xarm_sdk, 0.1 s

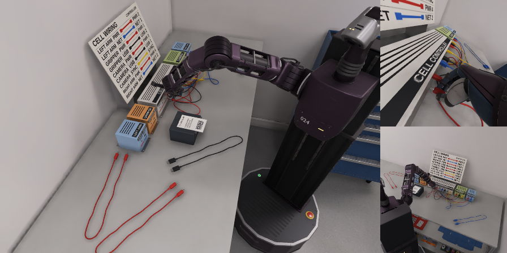R 313 -591 54, 10 -18 -98, -89 -46 0, 7, tips 12 29 104, 20 48 105, 5 49 105, -9 36 47, -18 35 43. Base. Camera 857 146 831, -46 -50 -73, -74 67 0
arm.set_servo_cartesian([313.1, -590.9, 53.8, -180.0, -12.1, -62.5])
arm.set_gripper_position(77)
arm.move_thumb(11.9, 28.7, 104.0)
arm.move_index(20.0, 48.0, 105.4)
arm.move_middle(4.8, 49.3, 105.1)
arm.move_ring(-9.0, 36.2, 47.3)
arm.move_little(-18.3, 35.3, 42.7)
base.move(0.0, 0.0, 0.0)

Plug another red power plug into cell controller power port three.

arm.set_servo_cartesian([316.7, -596.6, 53.6, -180.0, -12.1, -62.4])
arm.set_gripper_position(0)
arm.move_thumb(13.2, 41.0, 99.9)
arm.move_index(18.5, 41.2, 102.9)
arm.move_middle(4.6, 43.9, 102.8)
arm.move_ring(-9.2, 36.4, 47.2)
arm.move_little(-18.0, 35.3, 42.7)
base.move(0.1, -0.1, 0.0)
